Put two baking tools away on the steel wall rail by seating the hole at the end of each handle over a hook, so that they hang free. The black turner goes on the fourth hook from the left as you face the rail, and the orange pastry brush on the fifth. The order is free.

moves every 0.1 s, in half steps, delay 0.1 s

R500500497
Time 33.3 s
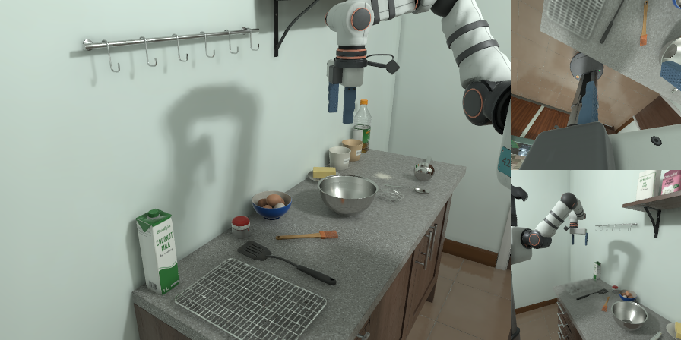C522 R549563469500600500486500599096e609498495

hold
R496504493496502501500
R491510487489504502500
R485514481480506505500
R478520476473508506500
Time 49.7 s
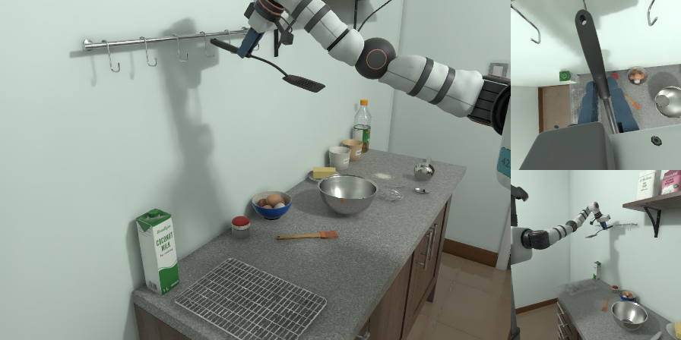C522 R489529515448579532547495588020e563528471

R507504505504492499500
R507510507504490499500
R507514507503490497500
R504516504501494499500
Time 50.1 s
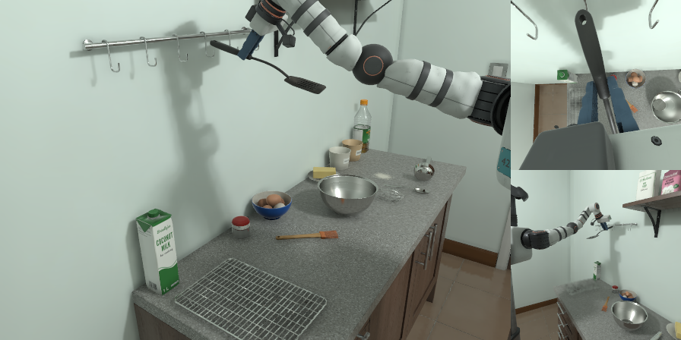C522 R490531516446578531541492591020e563531472

R503516500
R501516499
R501514499
R503512497
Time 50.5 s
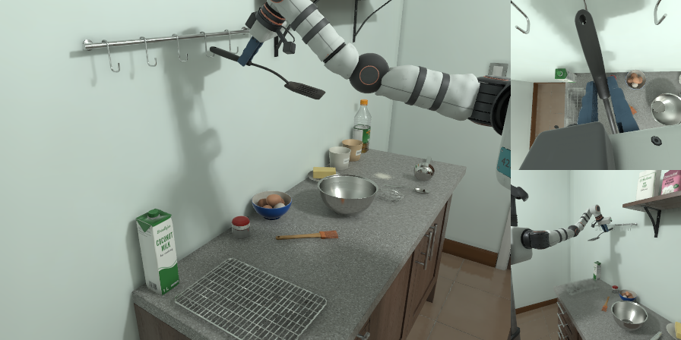C522 R489535517446579531539491591020e562536473

R503508497
R503504497
hold
hold
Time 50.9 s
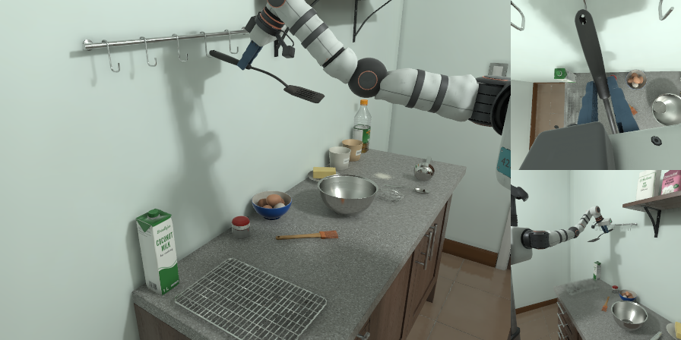C522 R489537517446579531540491591020e561539474

R503498497501500501500
R502502496501502504500
R499506496502508509500
R495510494504510513500
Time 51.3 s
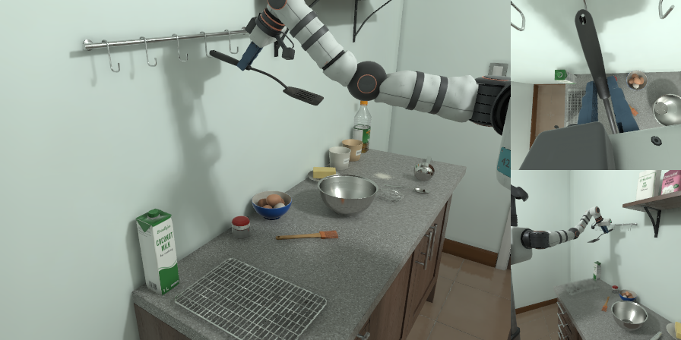C522 R489538517445577532541492591020e561541474

R492514491505514517500
R489516491505518520500
R488516489506518522500
R485516489506518524500
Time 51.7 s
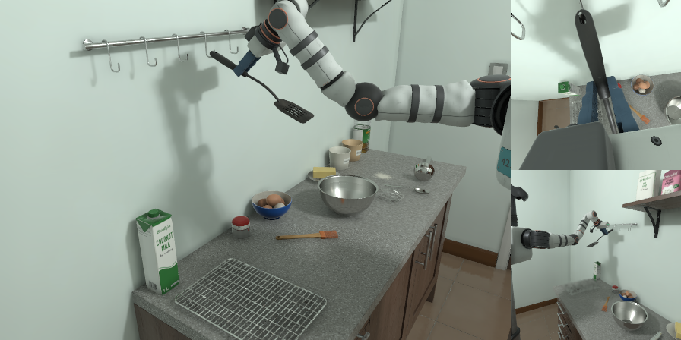C522 R486541516439567542553495585020e560552473

R483514491504518526500
R482514492503516524500
R482514495503514524500
R480512496504514526500
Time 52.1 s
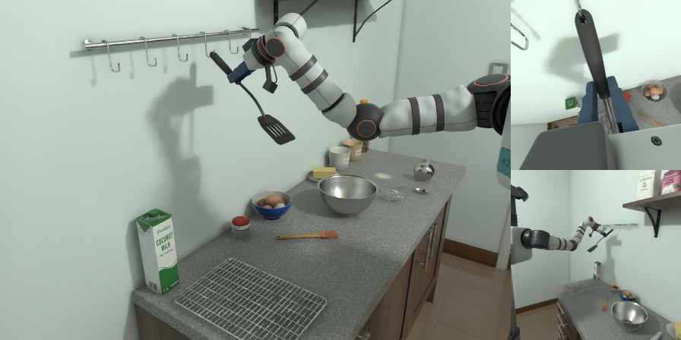C522 R481545514434554552564504577020e561563470

R480512499507512526500
R483512502511508527500
R484512506514506528500
R484512509516502526500
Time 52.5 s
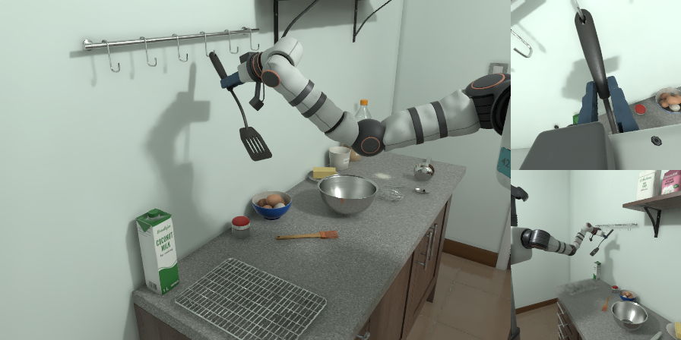C522 R476548515429535561568512572020e563572469

R484512512517500525500
R485510513519500526500
R485510513519500526500
R485508513520500525500
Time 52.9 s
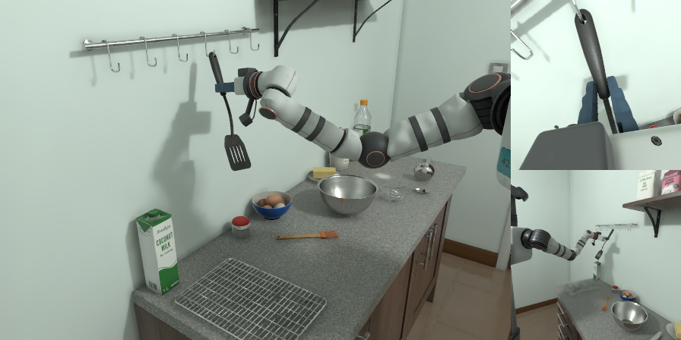C522 R472551518425512565566516573020e567580471

R487506515522498521500
R488506516523496517500
R492504518525496513500
R496504517525496510500
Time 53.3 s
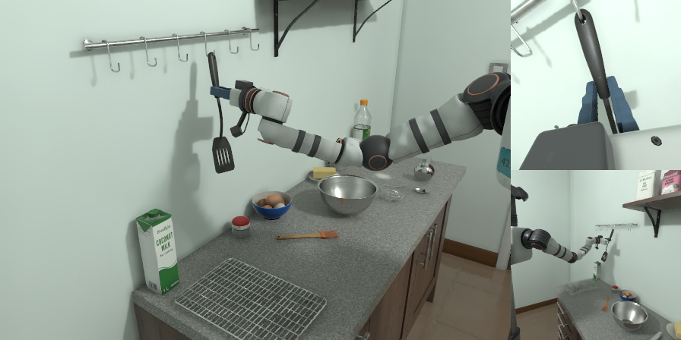C522 R468553522424490564563513577020e570584475

R498502515522496507500
R499502514520498504500
R500500508515498502500
R501498504
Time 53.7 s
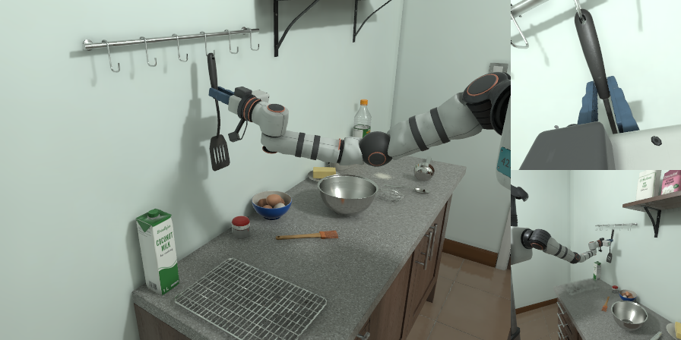C522 R467554526423477560561503579020e572584481

R503498500503500500500
hold
hold
hold
hold
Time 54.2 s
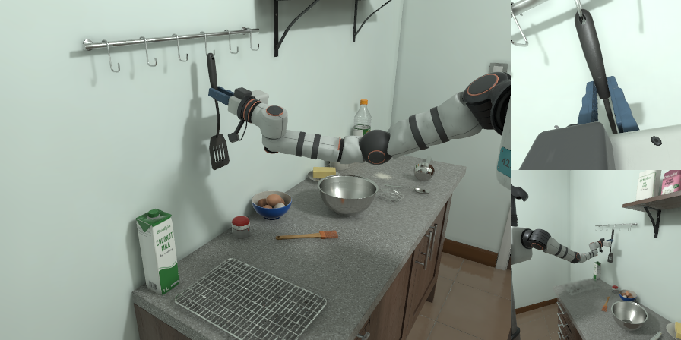C522 R467554527423475559560501580020e573583483

R503498497
R501498499500500500510
R501500499500500500506
hold
hold
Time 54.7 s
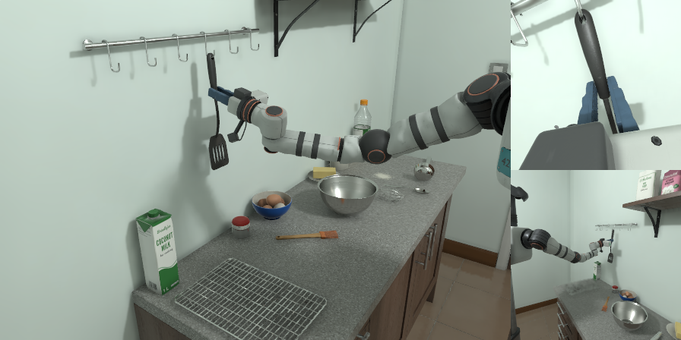C522 R467555527423475559560501580024e572583483

R506496497500500500516
R506496495
R505496493
R511498488
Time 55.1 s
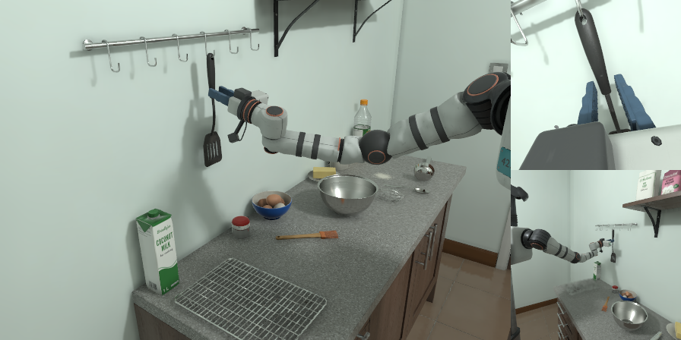C522 R467555527423475559560501580039e573583483

R518504481
R531514475
R545524470500502497500
R561542469500504492500
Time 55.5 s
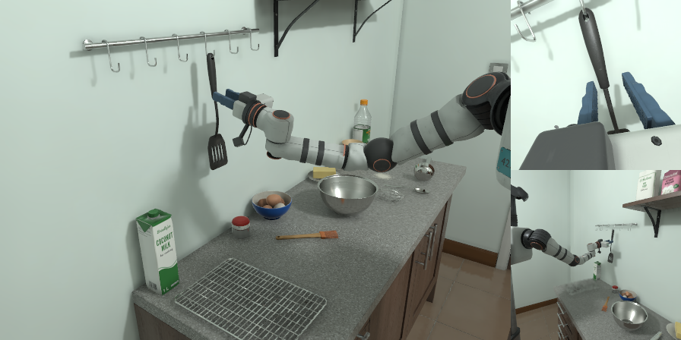C522 R471557522423476559561501580042e576588482

R569558469499504487500
R573578477497502481500
R571594486493498474500
R561608502489496464500
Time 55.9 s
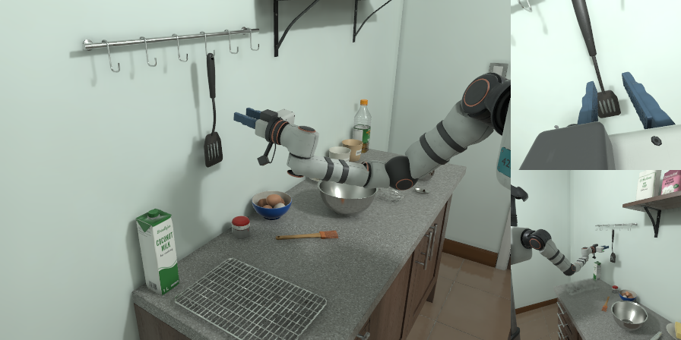C522 R486572517421487560561495579042e589600482

R550616511489492456500
R543624518490488450500
R540626523487486447500
R538626525487484444500
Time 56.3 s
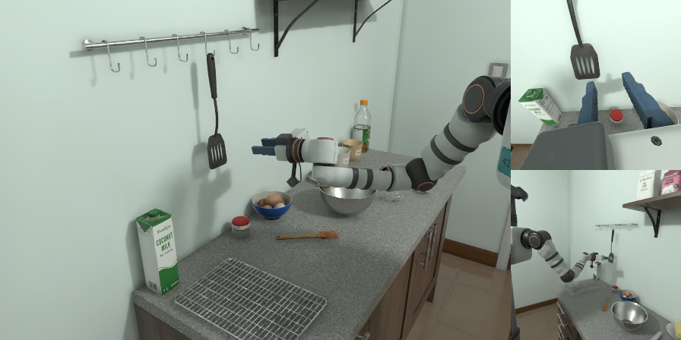C522 R497599520418519554551482584042e605605489

R541626522487482444500
R546624523484482444500
R550620522483482445500
R556616523483480448500
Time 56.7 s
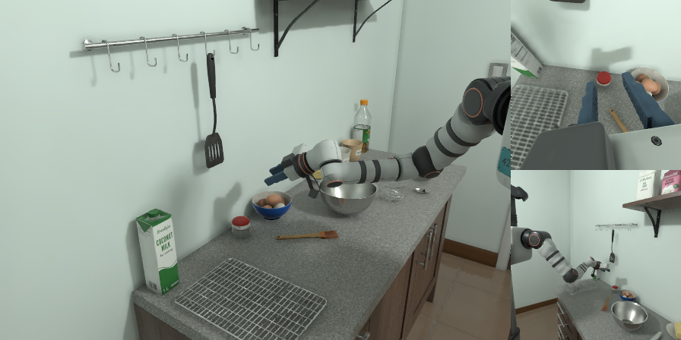C522 R506626526428557538529475592042e613600499

R561614523481480452500
R567608520479480457500
R571602516478480461500
R572590513480482469500
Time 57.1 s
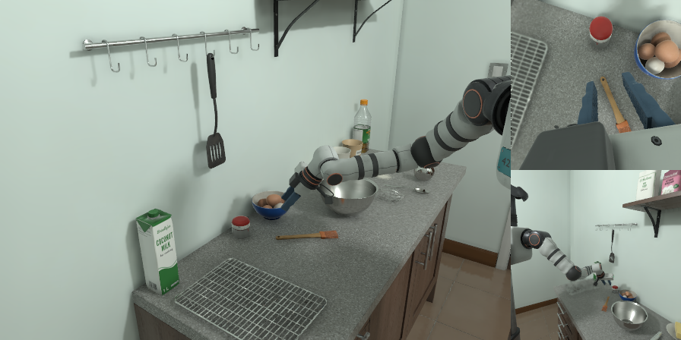C522 R520652531448584517506483598042e614595505

R566578510481486476500
R555562507485490484500
R541546503488492489500
R528530501492496494500
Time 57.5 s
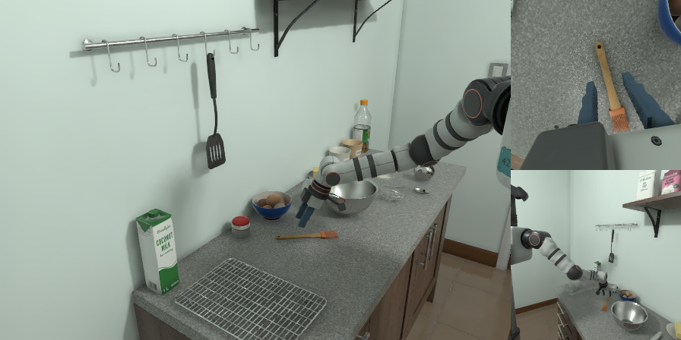C522 R533668534461592501494497600042e613594506

R517516501
R508504500499500499500
hold
R500498497
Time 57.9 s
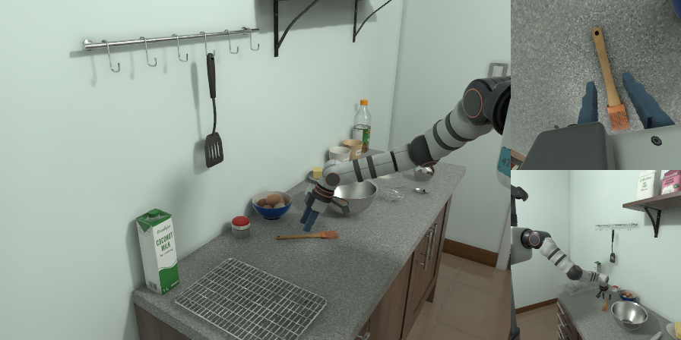C522 R536672534462593497493501600042e613594506

hold
hold
hold
R499498499
